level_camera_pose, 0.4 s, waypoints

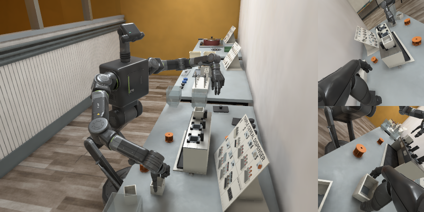R -37 785 907, 0 100 0, 23 0 97, 80, tips 15 -1 124, 23 94 125, 6 95 125, -10 41 66, -21 40 59. L 357 579 1558, -1 100 -1, -9 1 100, 79, tips 15 0 124, 23 -94 126, 6 -94 126, -9 -40 67, -22 -39 60. Base. Camera 831, -2 40 92, 100 4 0
R491696477500600500523500597080t500500500i500500500m500500500r500500500l500500500 L589645639499600499491501600079t500500500i500500500m500500500r500500500l500500500 B500500500

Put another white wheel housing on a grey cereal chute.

R491696477500600500523500597063t500509500i500491500m500491500 L589645639499600498491501600080l500500499
